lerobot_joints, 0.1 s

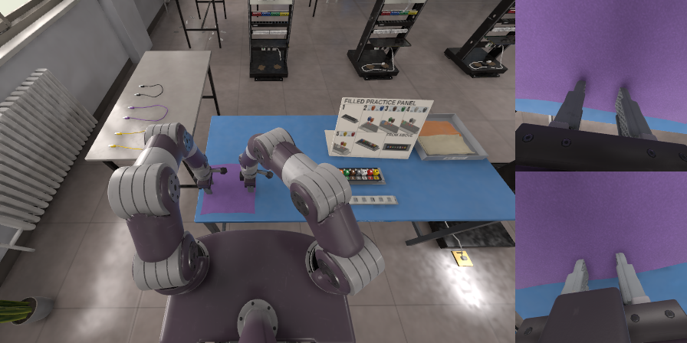R joints -31 55 36 64 -1 26 -59, 435 33 14, 0 -1 -100, 100 0 0, 40. L joints 7 39 56 68 -1 17 85, 427 234 14, 1 1 -100, -100 0 -1, 42. Torso joints 768. Base. Camera 9 1 849, 52 0 -85, 0 -100 0
{"right_j1.pos": -30.7, "right_j2.pos": 54.9, "right_j3.pos": 35.8, "right_j4.pos": 63.7, "right_j5.pos": -0.7, "right_j6.pos": 26.1, "right_j7.pos": -58.8, "right_grip.pos": 43, "left_j1.pos": 6.6, "left_j2.pos": 39.1, "left_j3.pos": 55.9, "left_j4.pos": 67.9, "left_j5.pos": -1.4, "left_j6.pos": 16.6, "left_j7.pos": 84.5, "left_grip.pos": 45, "t1.pos": 768.2, "forward.pos": 0.0, "left.pos": 0.0, "turn_left.pos": 0.0}

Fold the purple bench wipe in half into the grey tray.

{"right_j1.pos": -30.7, "right_j2.pos": 55.3, "right_j3.pos": 35.7, "right_j4.pos": 63.4, "right_j5.pos": -0.7, "right_j6.pos": 26.1, "right_j7.pos": -58.9, "right_grip.pos": 43, "left_j1.pos": 6.8, "left_j2.pos": 39.6, "left_j3.pos": 55.9, "left_j4.pos": 67.6, "left_j5.pos": -1.1, "left_j6.pos": 16.4, "left_j7.pos": 84.1, "left_grip.pos": 45, "t1.pos": 767.5, "forward.pos": 0.0, "left.pos": 0.1, "turn_left.pos": 0.0}
